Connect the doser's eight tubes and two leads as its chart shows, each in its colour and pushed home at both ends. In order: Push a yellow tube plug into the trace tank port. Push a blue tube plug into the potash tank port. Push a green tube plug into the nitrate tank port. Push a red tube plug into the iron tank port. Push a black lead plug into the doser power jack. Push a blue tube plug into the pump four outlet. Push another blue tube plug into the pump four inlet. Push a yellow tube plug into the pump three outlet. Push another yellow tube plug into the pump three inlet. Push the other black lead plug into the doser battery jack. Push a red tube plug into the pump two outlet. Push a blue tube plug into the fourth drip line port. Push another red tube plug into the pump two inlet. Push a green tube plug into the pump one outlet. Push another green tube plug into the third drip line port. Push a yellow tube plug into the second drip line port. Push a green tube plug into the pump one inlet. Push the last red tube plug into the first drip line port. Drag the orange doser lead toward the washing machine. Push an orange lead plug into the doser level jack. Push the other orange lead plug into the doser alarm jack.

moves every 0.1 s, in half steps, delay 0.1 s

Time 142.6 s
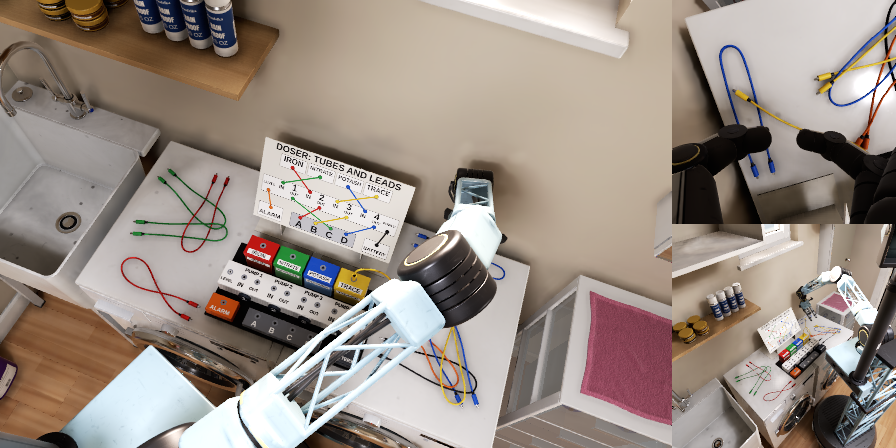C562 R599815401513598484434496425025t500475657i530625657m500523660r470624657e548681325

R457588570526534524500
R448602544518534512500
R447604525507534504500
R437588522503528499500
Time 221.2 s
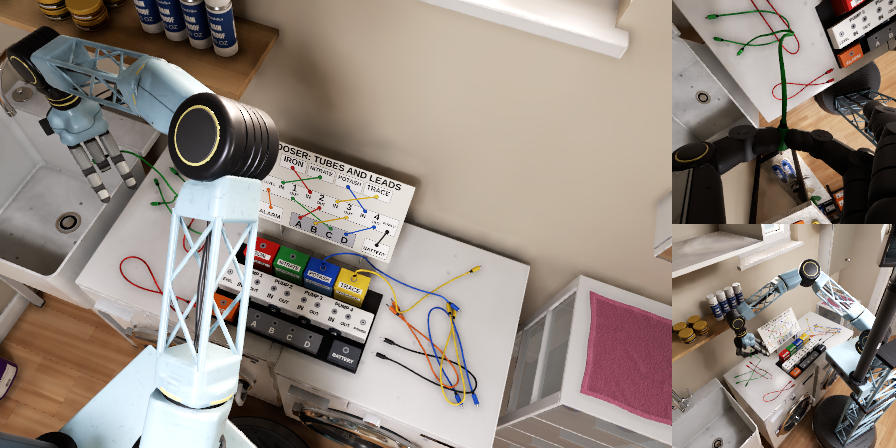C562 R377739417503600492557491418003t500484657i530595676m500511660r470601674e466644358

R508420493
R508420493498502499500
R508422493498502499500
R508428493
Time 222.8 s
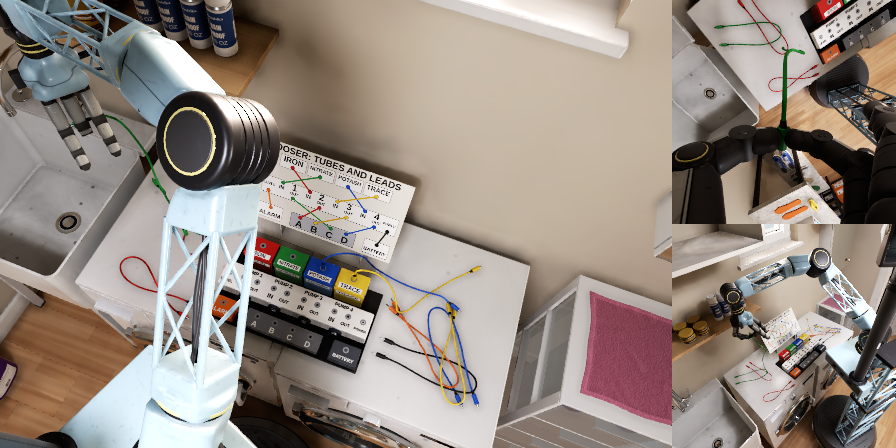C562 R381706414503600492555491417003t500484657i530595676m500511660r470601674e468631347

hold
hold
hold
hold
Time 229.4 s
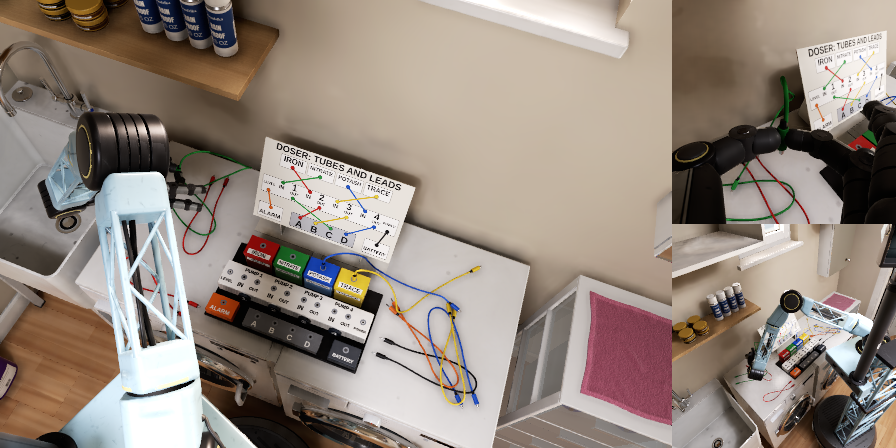C562 R412779434577536553556501417003t500484657i530595676m500511660r470601674e424664367

R606530429510508483500e517520511
R608534434510508483500e521530516
R608538441510508483500e498532512
R610542447510508483500e483536511
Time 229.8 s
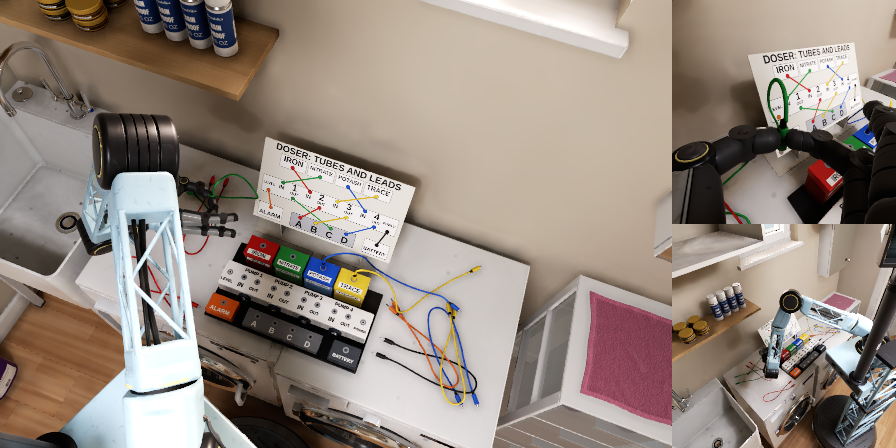C562 R434785419582523552553501415003t500484657i530595676m500511660r470601674e429667369

R608542450510508483500e482544513
R610544451510508483500e473552512
R614544451509508484500e487560516
R609546453506506485500e513564521
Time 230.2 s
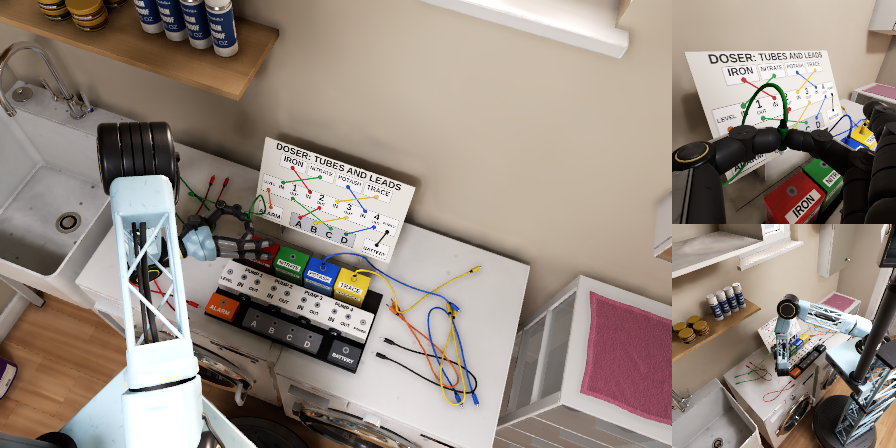C562 R458794408587509549549501413003t500484657i530595676m500511660r470601674e425676372

R605550455503506490500
R584562469503504495500
R553568484
R525564496500500500500e514564512
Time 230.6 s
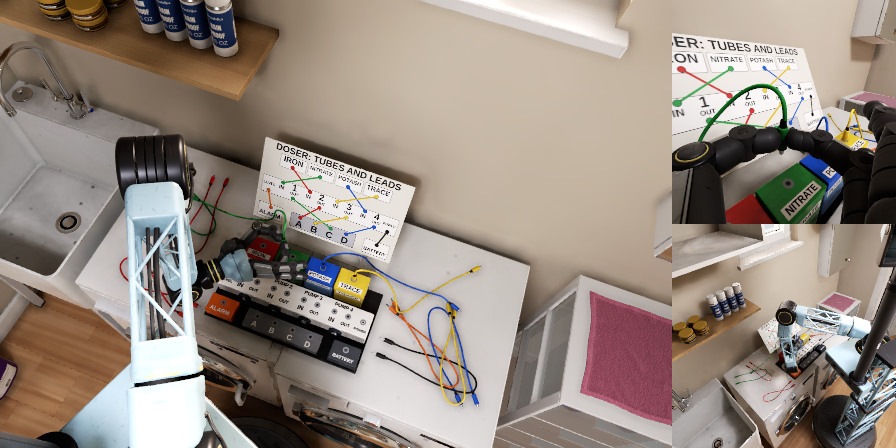C562 R479805399589500546546500411003t500484657i530595676m500511660r470601674e428690376

R513550501
R507526499
R500508500
hold
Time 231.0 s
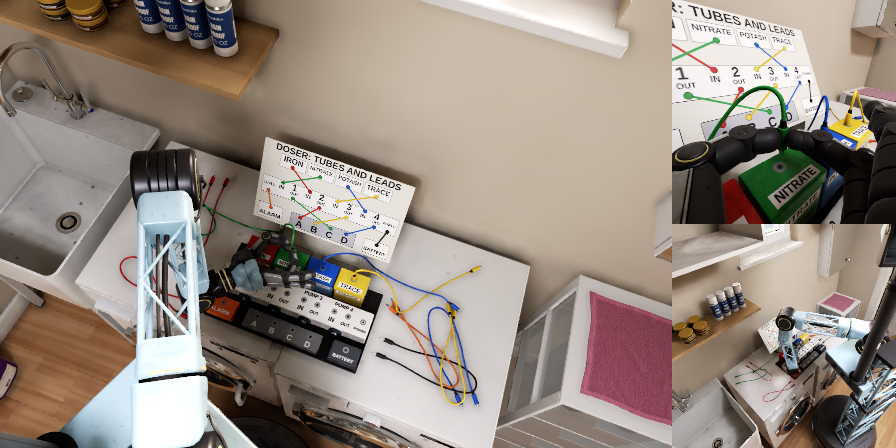C562 R483816399589500546546500411003t500484657i530595676m500511660r470601674e430701378

hold
hold
hold
R498502499499500502500
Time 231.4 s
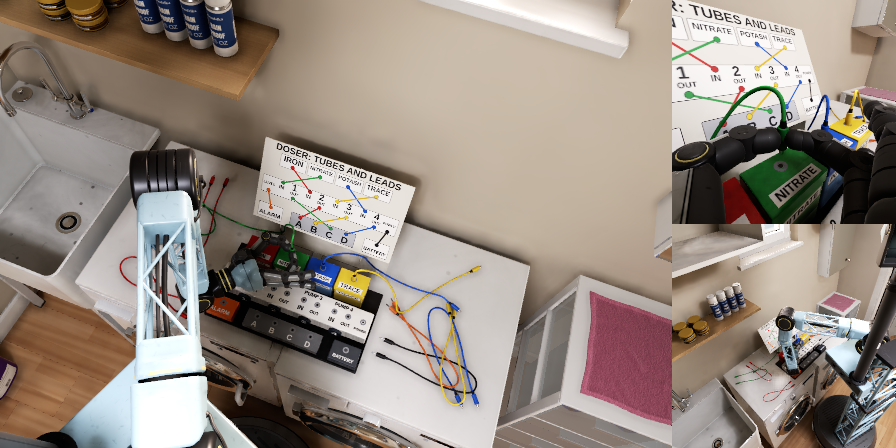C562 R483816399589500546546500411003t500484657i530595676m500511660r470601674e430701378

R497506498
R497508498499500502500
R497510498
R498510499
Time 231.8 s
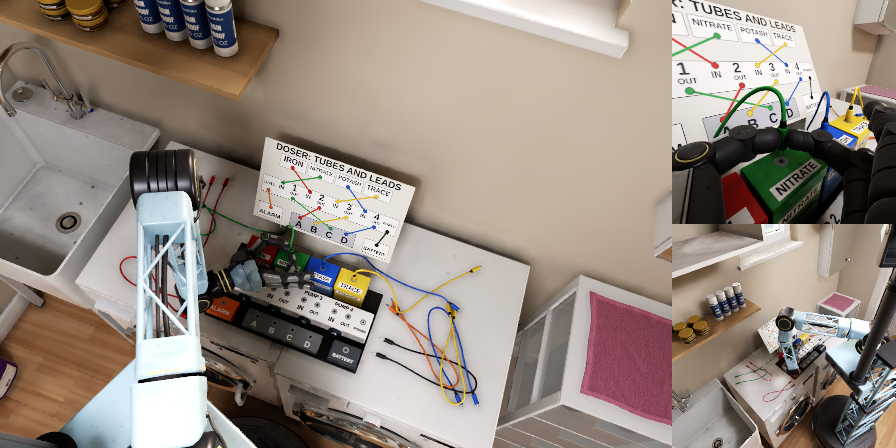C562 R482817399589502546546500411003t500484657i530595676m500511660r470601674e430701378

R500510500
R502510501
R503510502
R503510502
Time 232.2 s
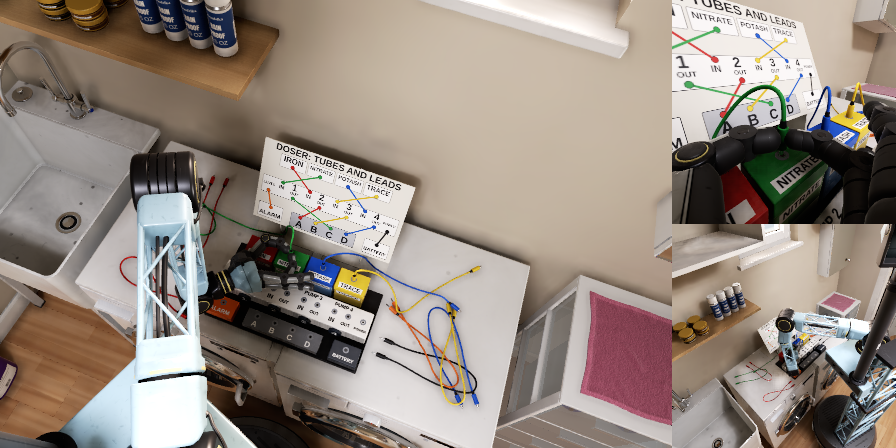C562 R482819399589502546546500411003t500484657i530595676m500511660r470601674e429703378

R502510501
R501508498
R498510499
R498510499
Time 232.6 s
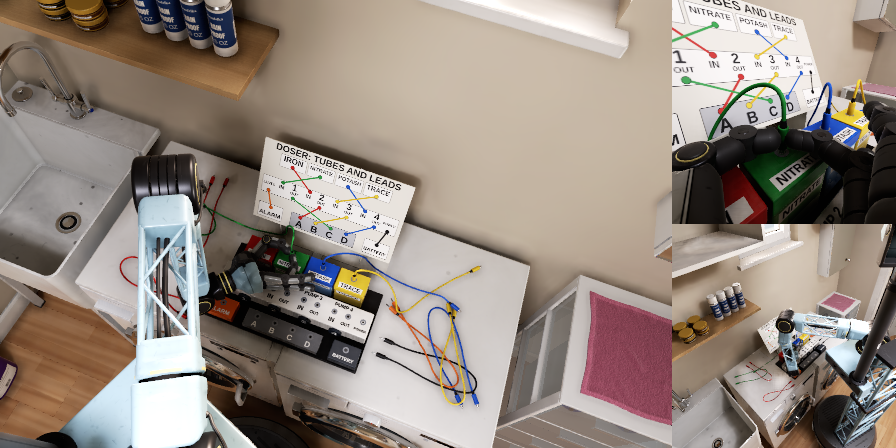C562 R483821399589501546546500411003t500485657i530595676m500511660r470601674e429705378

R498512499
R498514499
R498514499
R498514499
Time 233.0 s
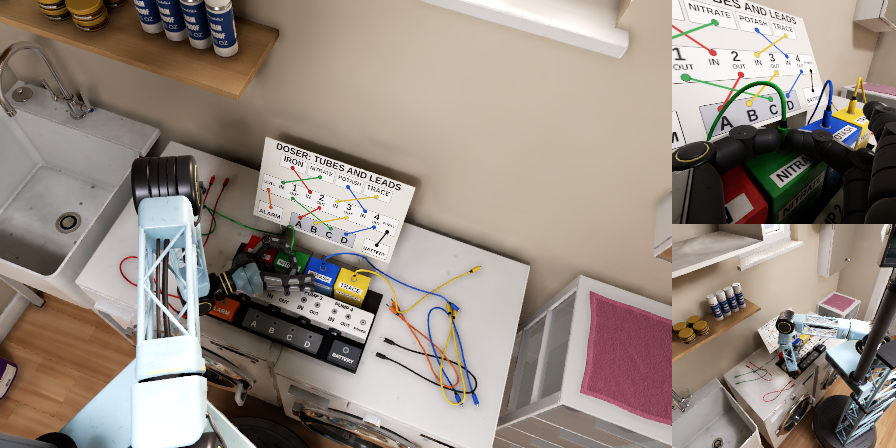C562 R483822399589501546546500411003t500485657i530595676m500511660r470601674e429707378

Re506508501
R498508499
hold
hold
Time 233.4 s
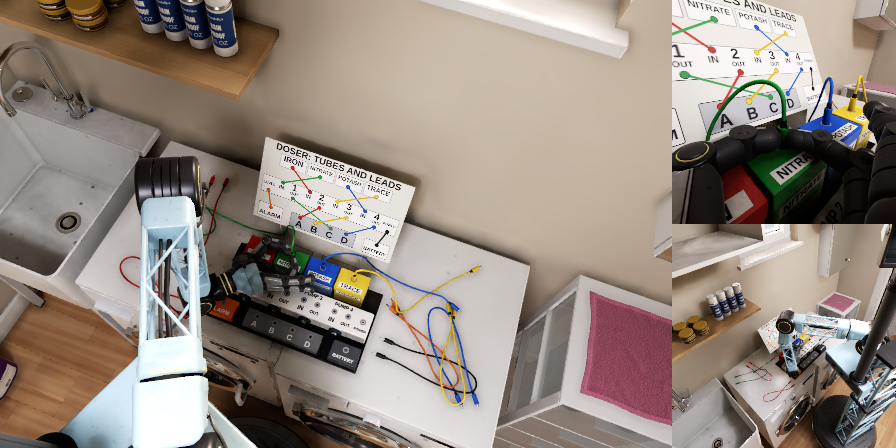C562 R483823399589502546546501411003t500485657i530595676m500511660r470601674e430707378

R500500500500500500500
hold
hold
hold
R500500500
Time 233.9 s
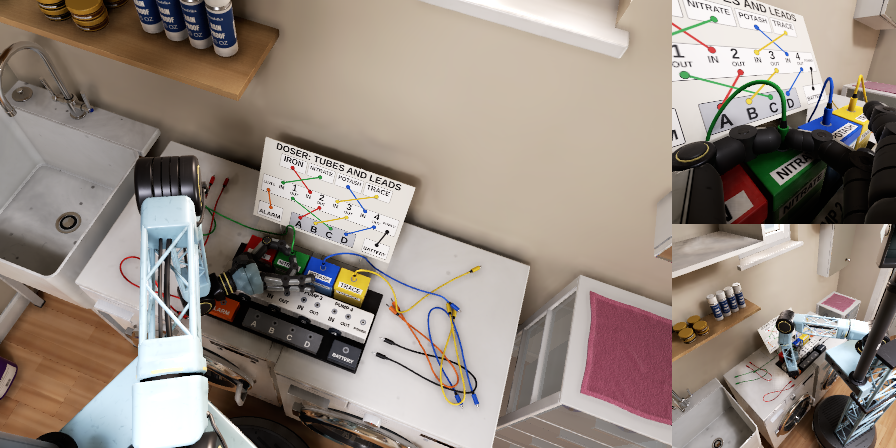C562 R483823399589502546546501411003t500485657i530595676m500511660r470601674e430707378

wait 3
Rt500511494m500481488r500506497
Rt500504498m500493496r500502499
Rt500499500m500499500r500499500
Rm500501500
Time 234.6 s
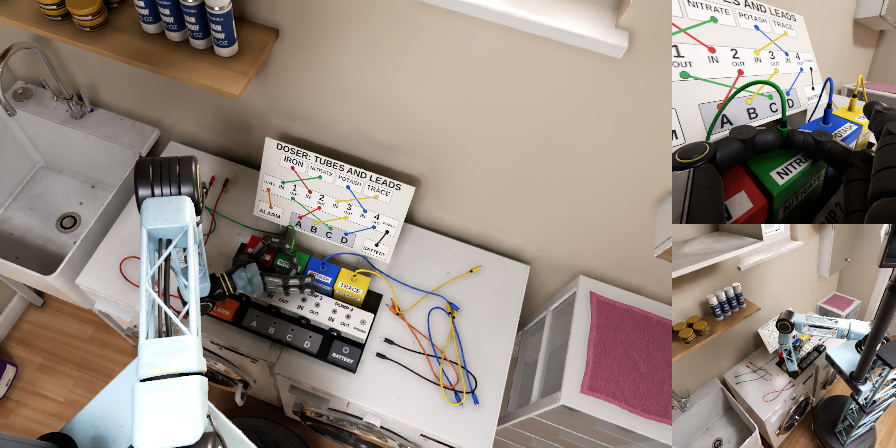C562 R483823399589502546546501411003t500484657i530595676m500511660r470604673e430707378

Rt500499500r500498501
Rt500499500m500501500r500497502
Rt500496500i500505497m500504500r500501500
Rt500492501i500514493m500508500r500511493
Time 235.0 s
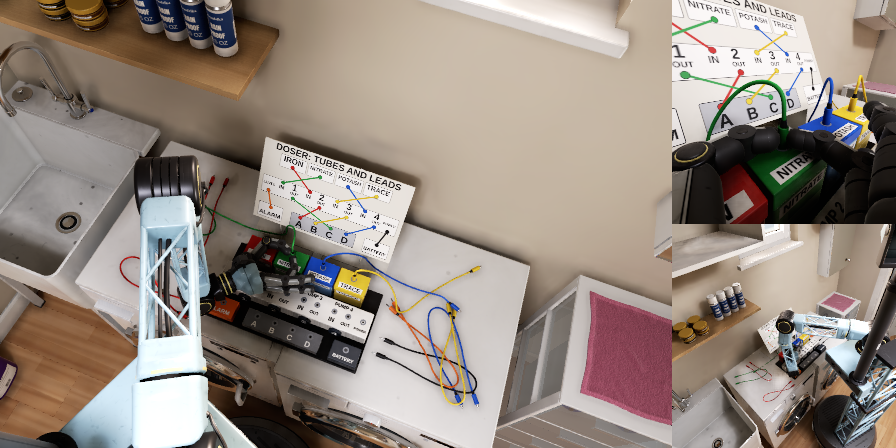C562 R483823399589502546546501411006t500483657i530595676m500513661r470601674e430707378

Rt500491501i500520489m500508499r500516489
Rt500492501i500519488m500505500r500511492
Ri500514490m500501500r500514489
Ri500510492
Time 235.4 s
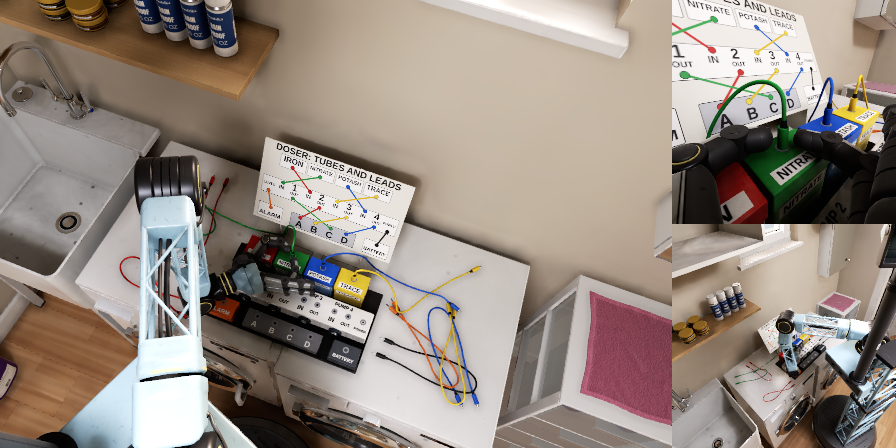C562 R483823399589502546546501411022t500475658i530614666m500521660r470611668e430707378

R497500498i500506495
R484498491498500499500i500503497r500508493
R469494483t500501500r500505496
R454472476i500502498r500505496
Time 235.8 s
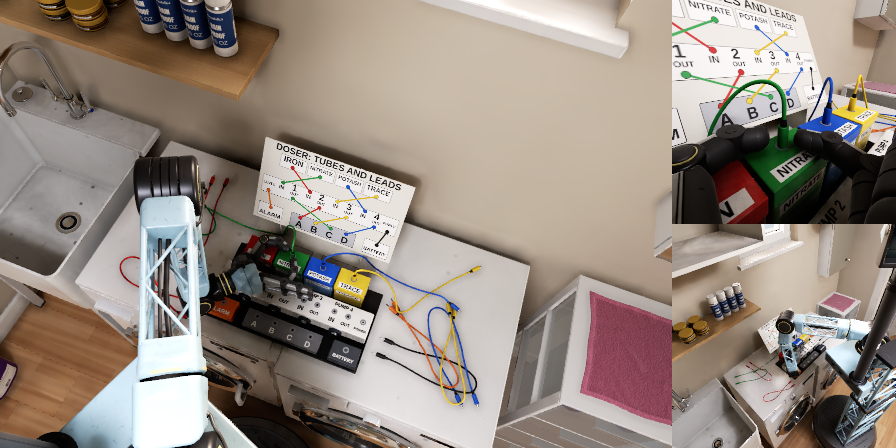C562 R481822398589502546546500411024t500473658i530623659m500520660r470621660e428707378

R448446474499498502500t500504500i500504496e475446491
R455424475496486507500t500504500e484414487
R468414480493474512500e496390482
R480418491488462518500t500502500r500502498e505376475
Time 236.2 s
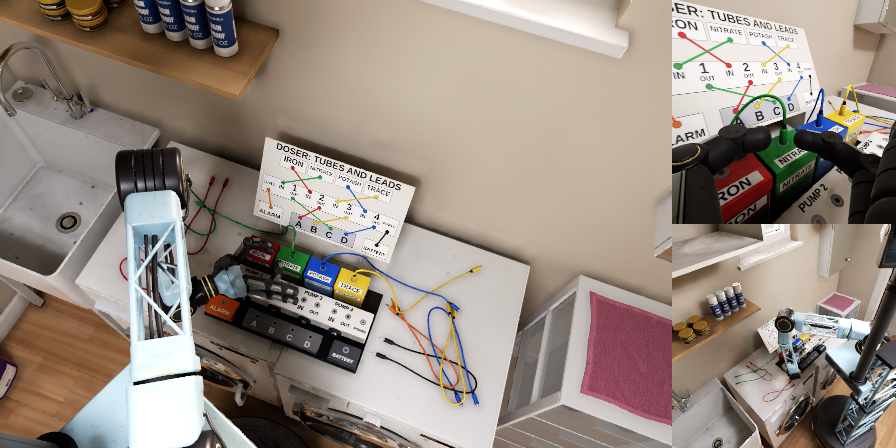C562 R472813393587505550550500413021t500476658i530622659m500520660r470623658e424696376

R487428499485456519500e518378471
R493456501488470514500e535422483
R497484498e548474499
Re550504509
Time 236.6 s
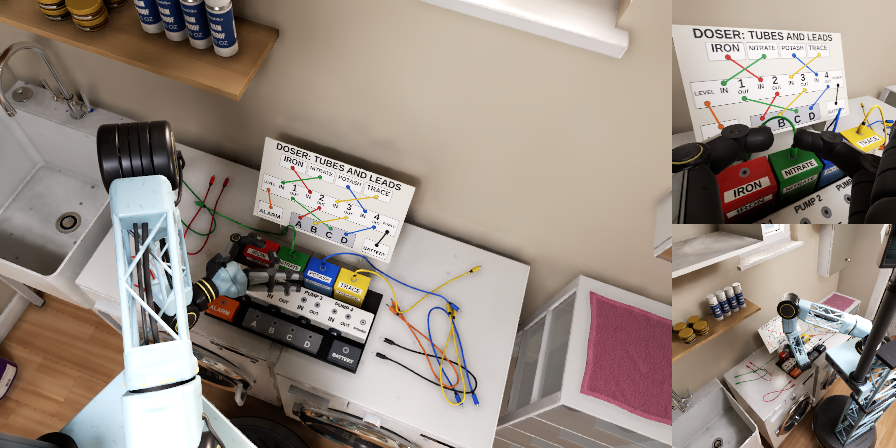C562 R468799392569520570571500429020t500477658i530622659m500520660r470623659e428673371

R502502501r500503497e553514511
R503500499501498498500e553514511
Re554514510
Re555516508
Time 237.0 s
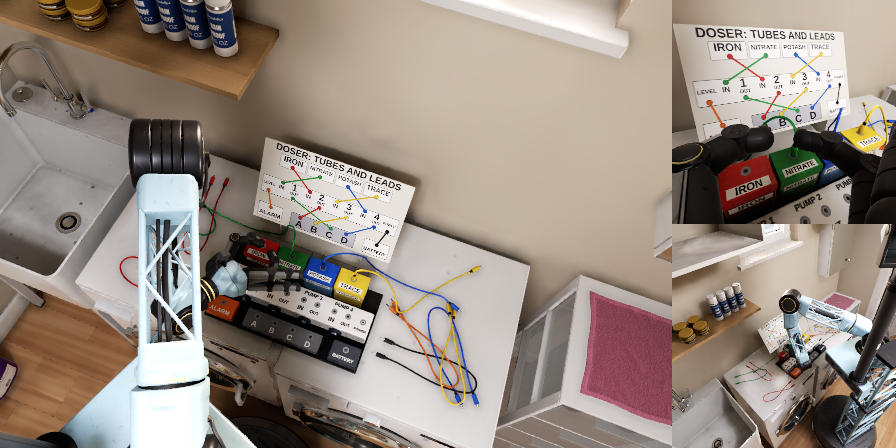C562 R467799393569520570571500430020t500477658i530622659m500520660r470623659e439675373

R500502500500500500500e553516507
Re553516507
R501500498e554518505
Re555520503
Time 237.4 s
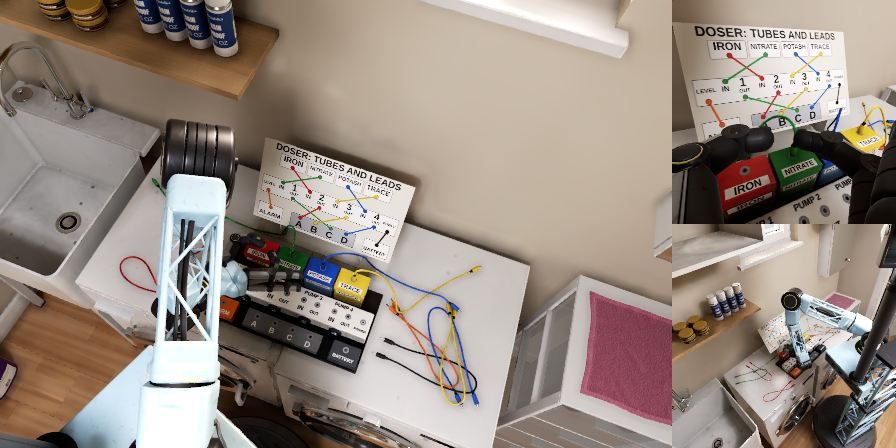C562 R467799393569520570571499430019t500477658i530622659m500520660r470622659e450678375

R498496499499494502500t500502500i500503497m500498500r500502498e548506499
R488478505492478507500t500502499i500502498m500497499e552462485
R478458511483464514500t500501500i500503497m500499500e563416464
R470452513480456516500t500501499i500503497m500499499e562390450
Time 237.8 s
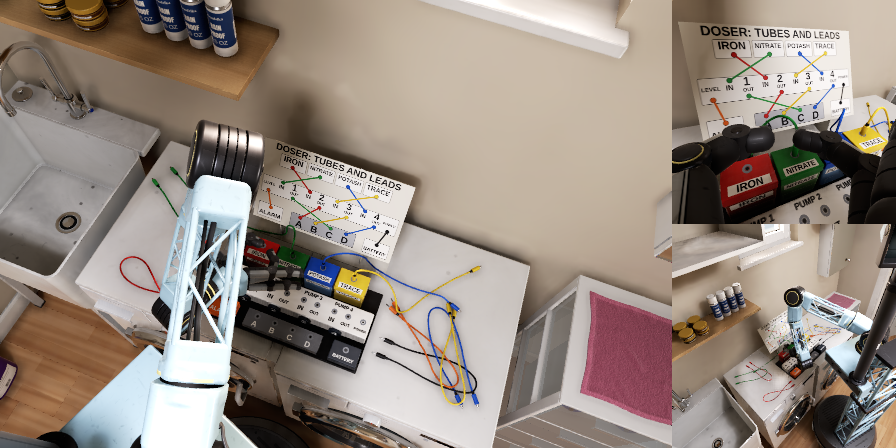C562 R466797393564523573575499434017t500478658i530621660m500519660r470622660e461677374

R463458518478452515500t500503498i500502498m500496498r500501499e544380442
R451470523474448513500t500500499i500504497m500499500r500503497e531380435
R442478527471446511500t500501499i500503497m500497499r500502498e531382428
R452494517473456508500t500500501i500504496m500502501r500505496e551422441
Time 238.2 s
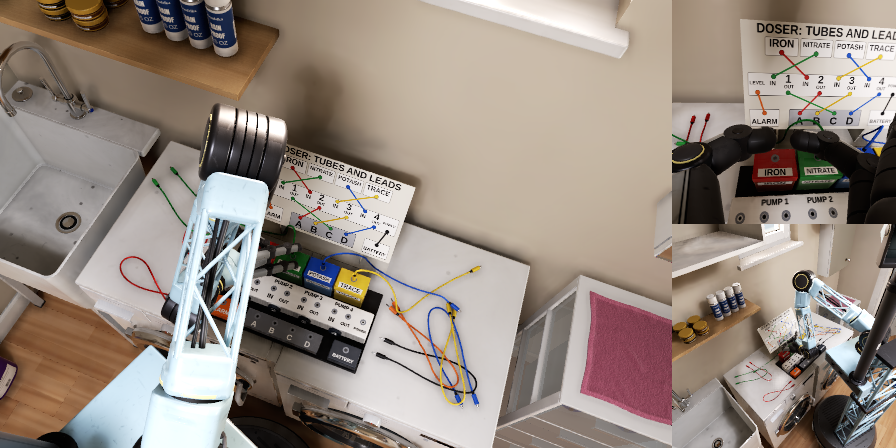C562 R457789397535541585593499462013t500480657i530621661m500516659r470620661e471654363

R471508502479472504500t500500501m500502501e591482464
R486516497487486502500e621528480
R493508501494492503500e632548480
R497496505498494503500e633552471
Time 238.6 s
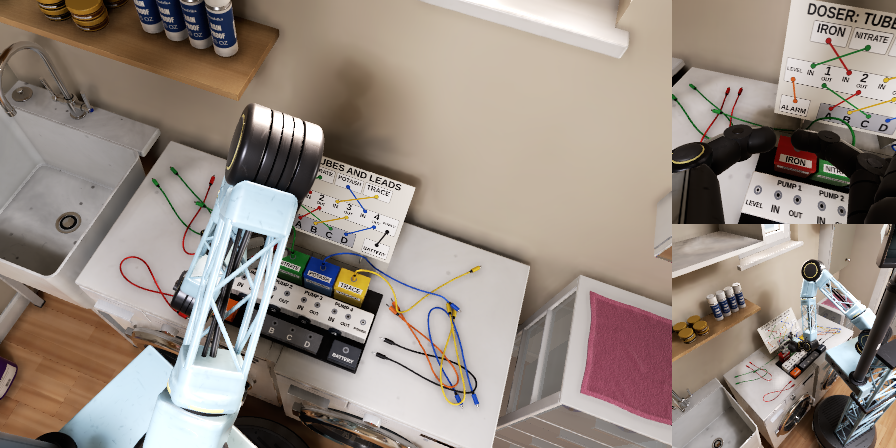C562 R449790399515553583599498483014t500480658i530624657m500518660r470624657e486649355

R499486511501494503500e630554464
R498494508499494502500e614560467
R495502502497494501500e598564472
R491506500496492503500e587568471
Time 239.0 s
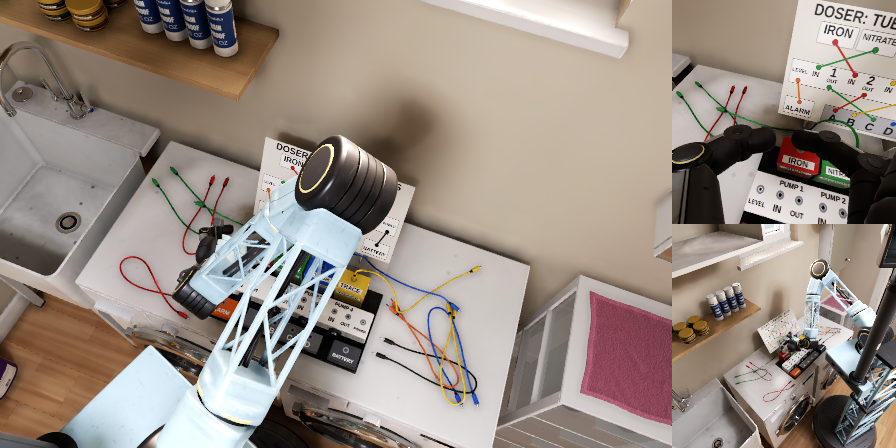C562 R448788400512555583599498486015t500480658i530625657m500518660r470625657e511659349

R494502503e584568469
R499494506499494502500e579568464
R499494506499494502500e561550468
R495496504499494502500e534526480
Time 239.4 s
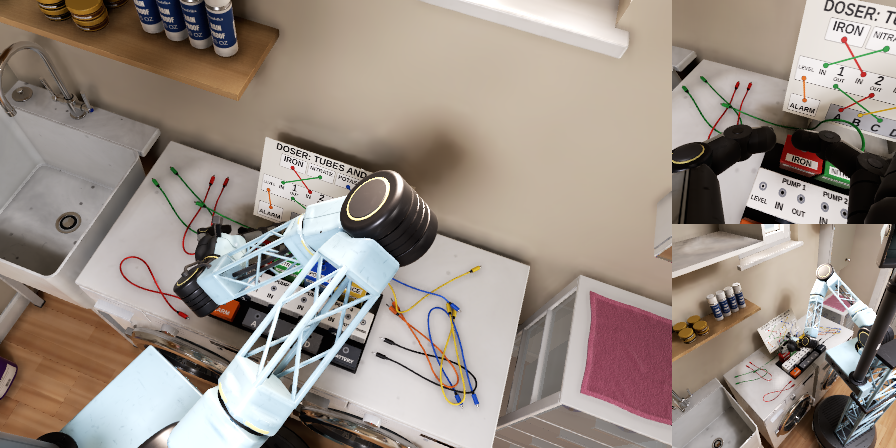C562 R447788401509557582600498490015t500480658i530625657m500518660r470625657e528673343

R494500503499494502500e516510488
R492500502499494502500e512504491
R495500502497494501500e510502490
R495500502497494501500e509500491
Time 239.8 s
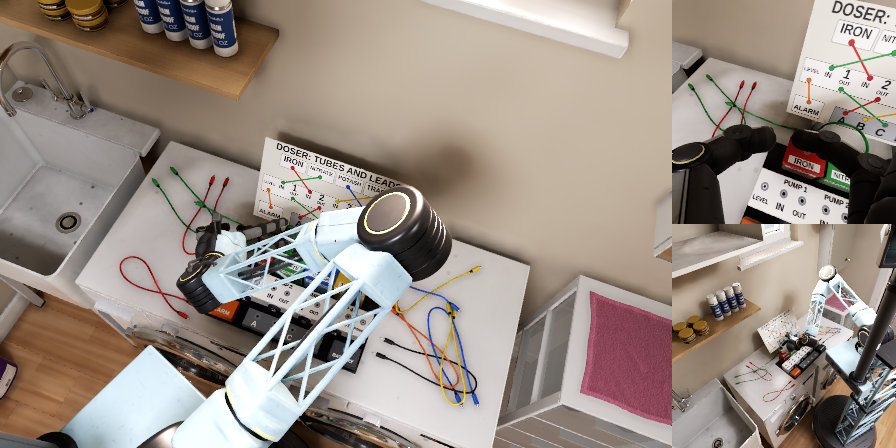C562 R446787402505558582600499494015t500480658i530625657m500518660r470625657e533676340

R495500502497494501500e507500492
R495500502497496501500e508500493
R495500502497496501500e508502493
R494500503497494501500e509502491
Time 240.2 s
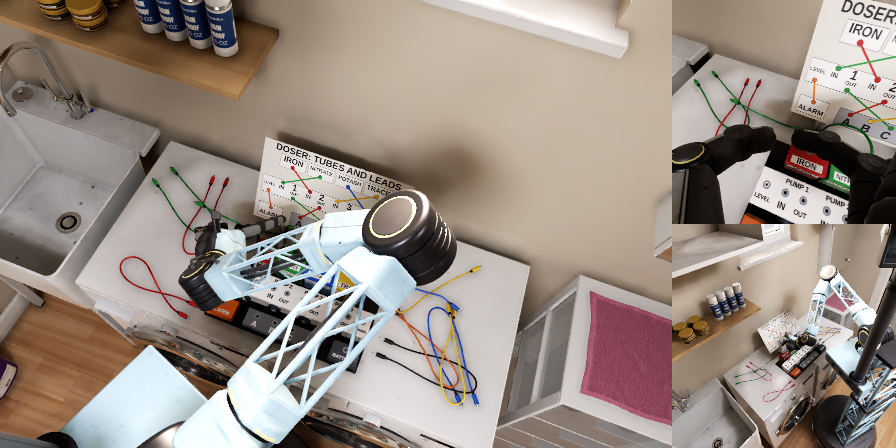C562 R445788402502559580600499498015t500480658i530625657m500518660r470625657e535676338

R494498503497492501500e506498490
R475498511497478501500e521504479
R451498523496458500500e549536461
R440494530497446501500e558546452
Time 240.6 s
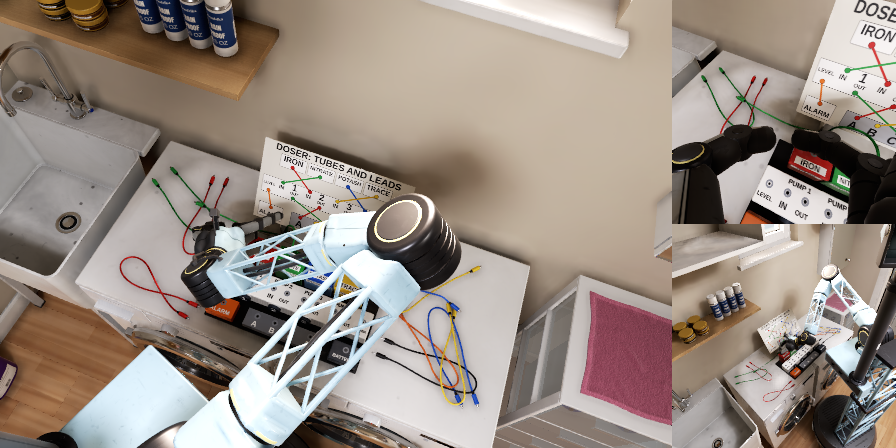C562 R442787403496561579600499506015t500480658i530625657m500518660r470625657e537677336

R442486530499446502500e540522461
R449482526499454502500e514486478
R457482520498464503500e490460492
R474486513498478503500
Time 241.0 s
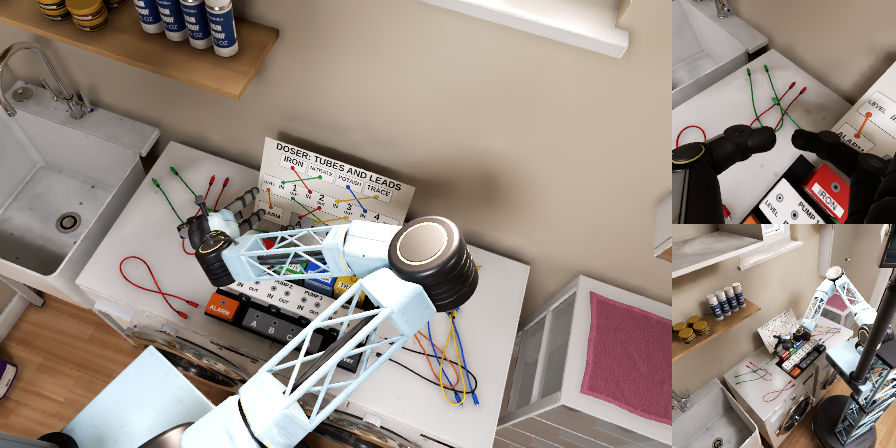C562 R429785409469562572592499540015t500480658i530625657m500518660r470625657e543680330

R491494504499490502500
hold
hold
hold
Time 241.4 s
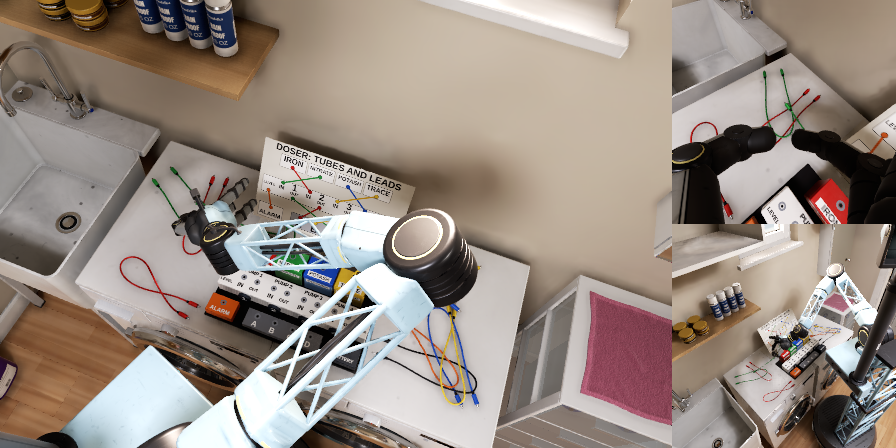C562 R426784410462563568587500549015t500480658i530625657m500518660r470625657e541675330

hold
R493506487499512497500
R486512476496526495500e458494547
R476514466494536494500e423480572
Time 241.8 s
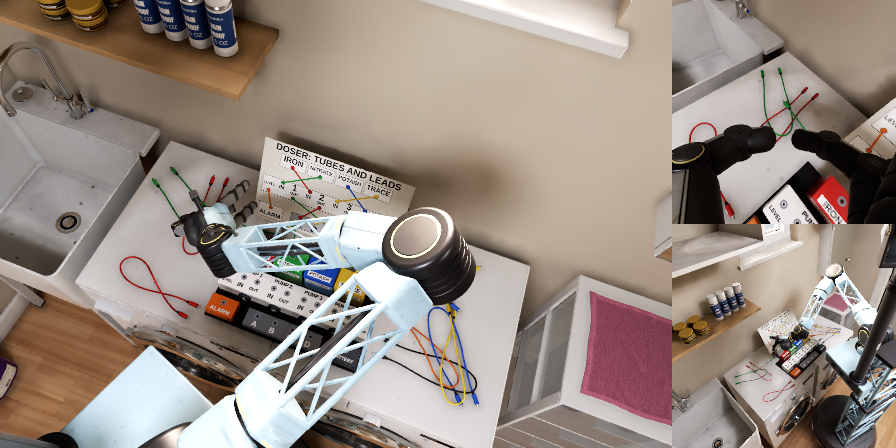C562 R425785409466563569590500544015t500480658i530625657m500518660r470625657e541676331

R472514464492544493500
R467518456490550494500
R465520451487554495500e392530596
R464522450485558494500e385544596
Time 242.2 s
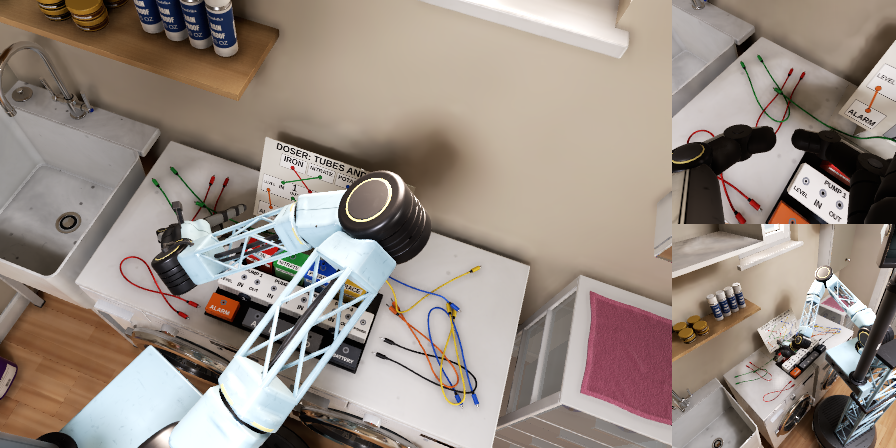C562 R420788401490569572599500514015t500480658i530625657m500518660r470625657e525675347

R461522451485562494500e382554592
R460528464486562497500e384564582
R460538485486562497500e395572570
R467540514485562498500e411572553
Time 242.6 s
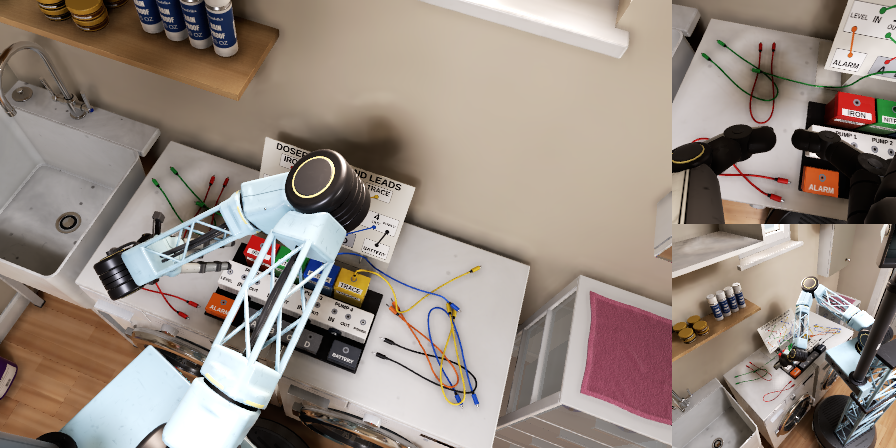C562 R413794393520576562596498472015t500480658i530625657m500518660r470625657e503686364

R475538537486562501500e433568538
R484534553486562504500e449562526
R489532558487562507500
R490532559488560509500e455520516
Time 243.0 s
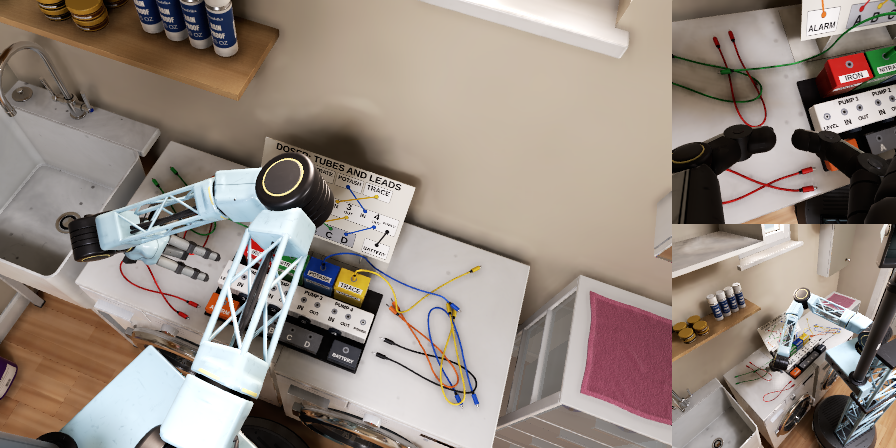C562 R409802401541582539574495433015t500480658i530625657m500518660r470625657e489700373

R490530559490560510500
R492528560491560511500
R497530558493558512500e483552506
R503528561495558513500e494554503
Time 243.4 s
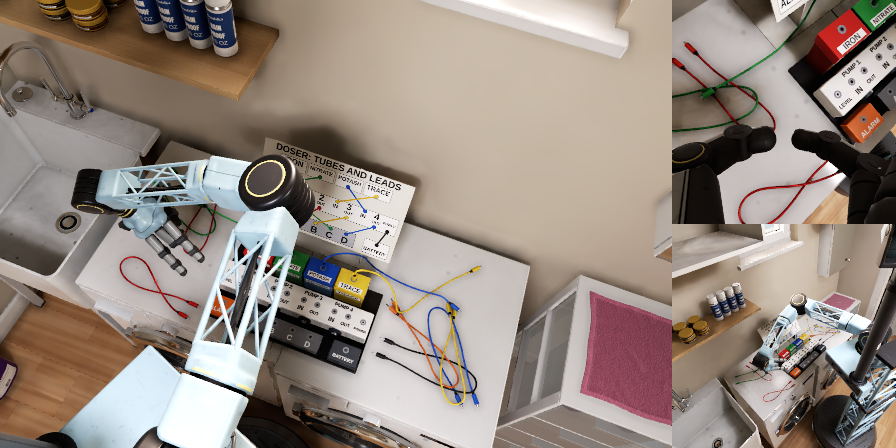C562 R408809413546588512538493408015t500480658i530625657m500518660r470625657e480707376

R505528558497558514500
R510524560499560513500e501542498
R514530558501560514500e504550497
R518528558501558514500e510546494
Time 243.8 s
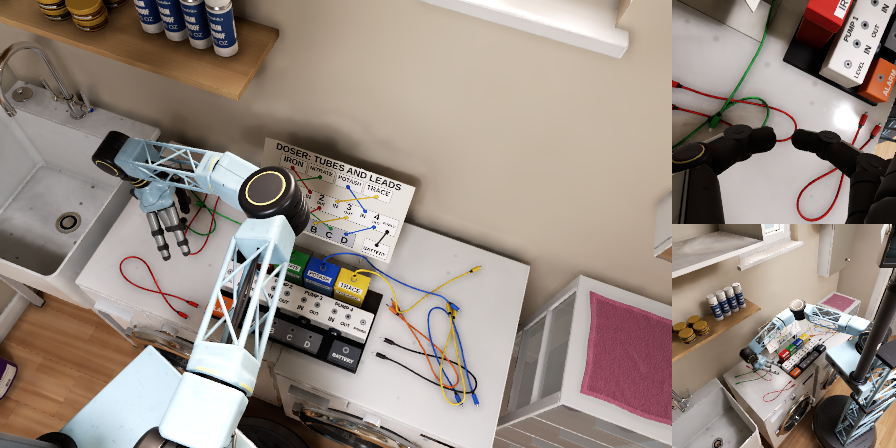C562 R409814425538592490496491400015t500480658i530625657m500518660r470625657e478717376

R521526557503558515500e512540495
R521524557506558515500e516536493
R521526557508558514500e516534493
R519526556508558514500e517532491
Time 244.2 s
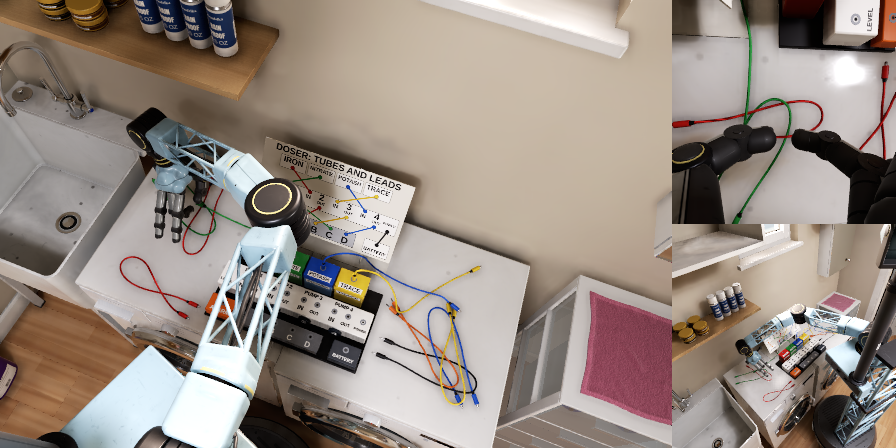C562 R413820437521595478455490411015t500480658i530625657m500518660r470625657e480726376

R519526556509560512500e517532489
R519526556512560511500e518526492
R520526555513560510500e522524489
R518526554515558510500e524526490
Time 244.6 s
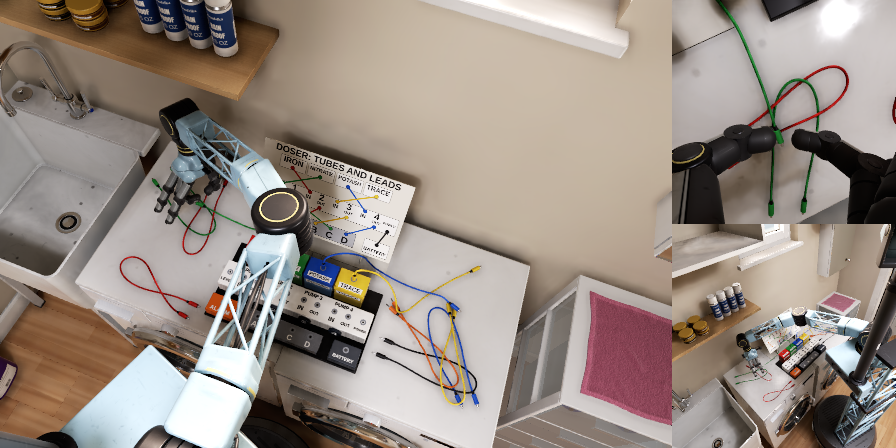C562 R416826449503598479422489438015t500480658i530625657m500518660r470625657e482733374

R518526554516558509500e525524489
R518526554518560505500e525520489
R518526554518560505500e525518489
R516528553519558504500e518518492
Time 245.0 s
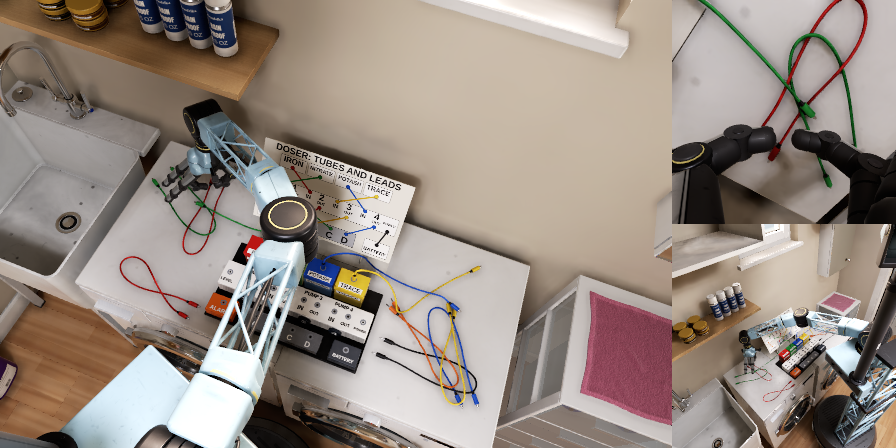C562 R419831461490599490403488477015t500480658i530625657m500518660r470625657e485738372

R514532549518558501500e514518492
R509538537516554500500e512520491
R507546524514546499500
R504548514512530500500
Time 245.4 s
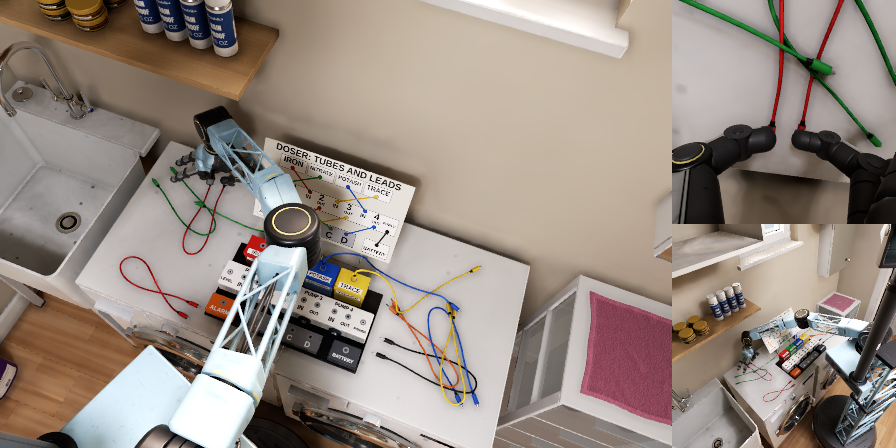C562 R422839470488599504402487516015t500480658i530625657m500518660r470625657e487742371

R502546505507514499500
R500536500
hold
hold
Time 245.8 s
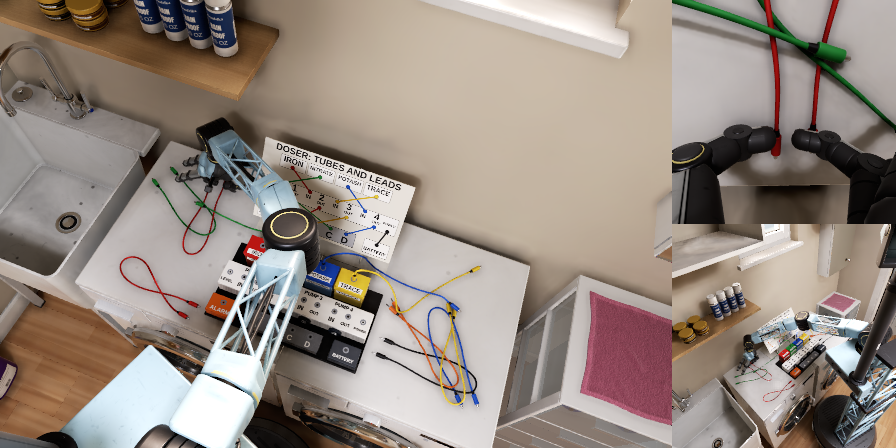C562 R423847472489599509404487526015t500480658i530625657m500518660r470625657e486746370

hold
R500500500
R502502501502498501500
R504504505503498499500
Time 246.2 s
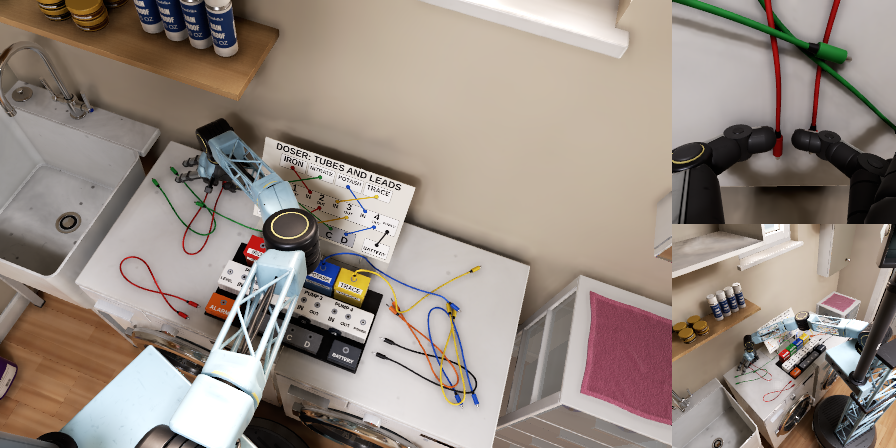C562 R423847472489599509404487525015t500480658i530625657m500518660r470625657e486746370

R508504507503496499500
R507504508504496500500e504508497
R505504507e506508494
R505504507503498499500e499506497
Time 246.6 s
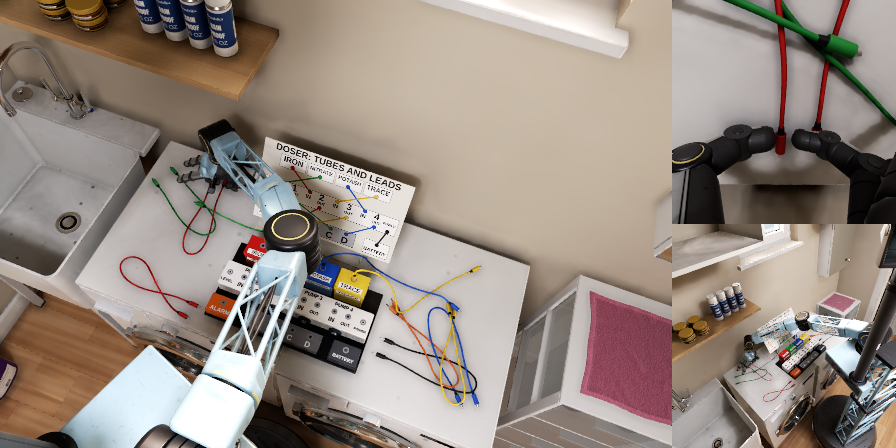C562 R424848473489599511404486523015t500480658i530625657m500518660r470625657e487747370

R502506508
R499510506
R499510506
R499510506
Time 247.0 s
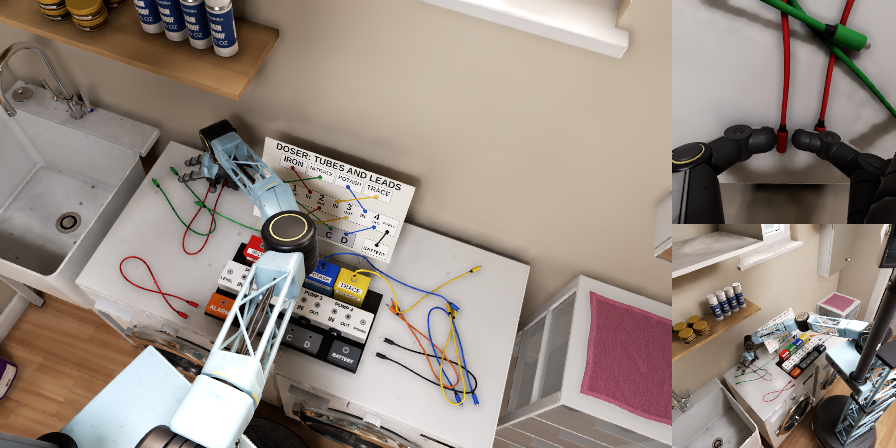C562 R424849475489599512403487522014t500480657i530625657m500518660r470625657e485748370

Rt500499502
Rt500502502m500497501
R500508500t500503502m500496501
Rt500503501m500496500
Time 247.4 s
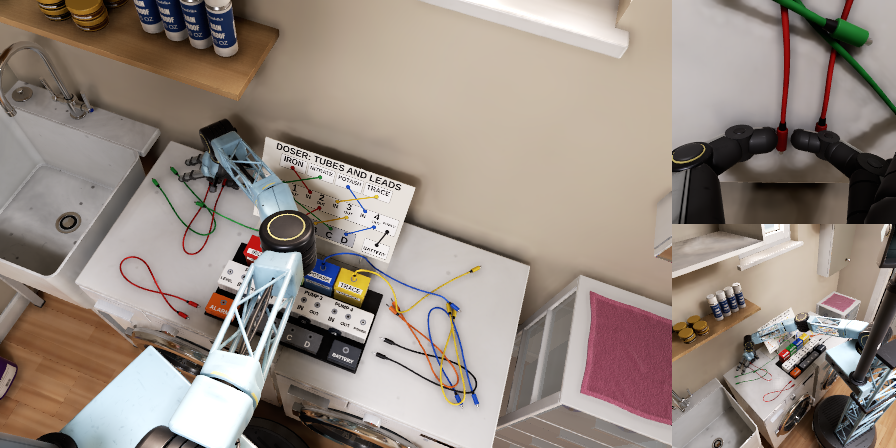C562 R424849476489599512403487522011t500482656i530625657m500516660r470625657e484748370

Rt500503501m500495500
Rt500498501m500499500
Rt500501500i500498502m500495498r500497502
Ri500495504m500496497r500496504
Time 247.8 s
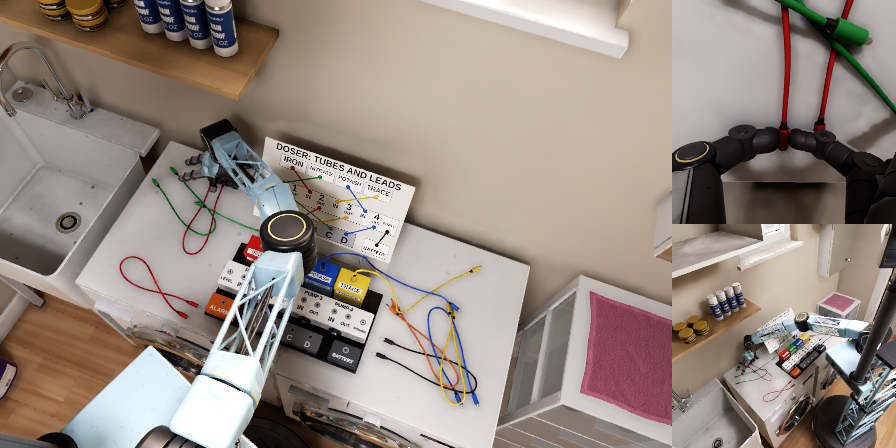C562 R424849476489599512403486522007t500484657i530625657m500514660r470625657e484748370

Rt500502500i500494505m500495498r500494505
R500506500i500495504
R498502499
R498498499i500498502r500498502
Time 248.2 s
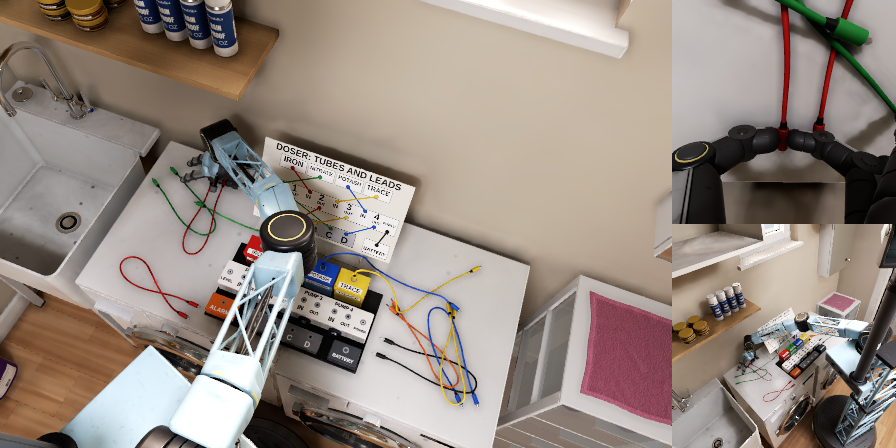C562 R424849476489599512403486522005t500484657i530619662m500512659r470619662e484748370

R501494498
R501490498t500503499i500498501r500498501
R500486500r500502498
R500486500r500502498
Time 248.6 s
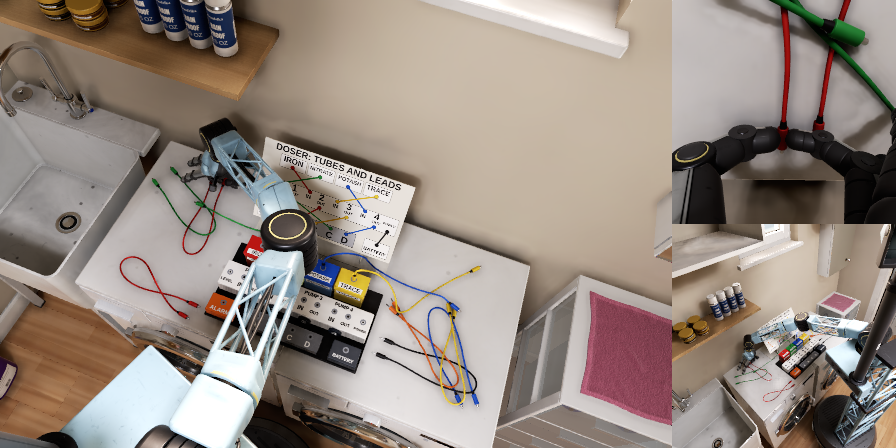C562 R424848476489599512403486522004t500484657i530616664m500512660r470616664e485747370

R500488500t500503498m500495498r500499501
R500488500t500504498i500499501r500496503
R500490500i500498502m500494497
hold
